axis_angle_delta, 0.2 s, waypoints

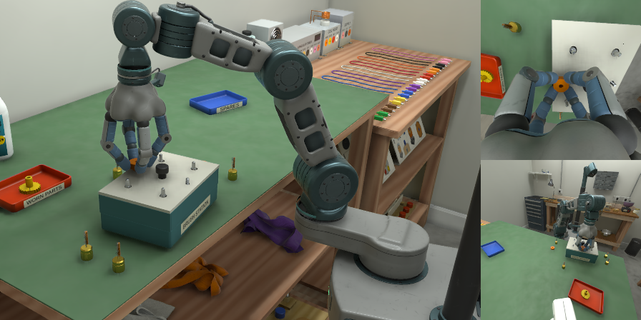R 568 161 1166, 0 0 -100, -64 77 0, 22, tips 0 -20 156, 20 0 157, 0 21 157, -21 0 157. Base. Camera 150 1064 1653, 21 -87 -44, -97 -26 5

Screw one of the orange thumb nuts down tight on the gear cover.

position: 0.0 -0.1 0.0; rotation: 0.00 0.00 -1.00 27.5; gripper: 0.8; thumb: 0.0 1.2 -0.6; index: -2.3 0.1 -1.2; middle: 0.1 -2.2 -1.2; ring: 2.4 0.1 -1.2
